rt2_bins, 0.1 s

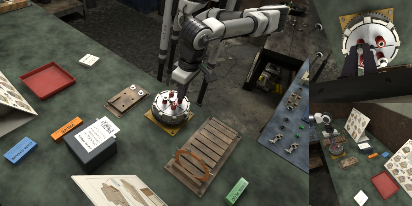R 687 93 118, 0 0 -100, 97 -26 0, 11. Base. Camera 1192 152 610, -64 -20 -74, -36 93 7

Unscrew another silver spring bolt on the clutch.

0 128 128 128 128 128 171 255 128 128 128
